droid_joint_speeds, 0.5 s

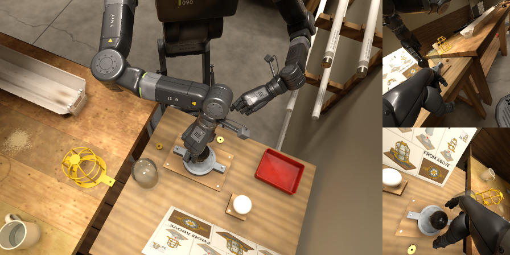R joints 78 15 -78 81 56 -105 111, 520 -59 151, -16 20 -97, 60 -76 -25, 90, tips 15 -6 125, 23 98 126, 6 101 125, -10 40 66, -22 39 60. L joints 10 41 -22 113 84 -63 -39, 347 123 59, -6 -35 -94, -36 88 -31, 27, tips 15 -18 124, 16 -76 125, 6 -44 74, -10 -40 66, -22 -39 60. Torso joints 391. Base. Camera 789 -173 947, -39 10 -91, 16 99 4

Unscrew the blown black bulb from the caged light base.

[-0.12, -0.01, -0.05, -0.04, -0.10, 0.12, 0.01, 0.28, 0.000, 0.021, 0.000, 0.000, -0.011, 0.000, 0.000, -0.013, 0.000, 0.000, 0.000, -0.002, 0.000, 0.000, 0.000, 0.00, 0.00, 0.00, 0.00, 0.00, 0.00, 0.00, 0.71, 0.000, 0.000, 0.000, 0.000, 0.000, 0.000, 0.000, 0.000, 0.000, 0.000, 0.000, 0.000, 0.000, 0.000, 0.000, 0.000, 0.000, 0.000, 0.000]
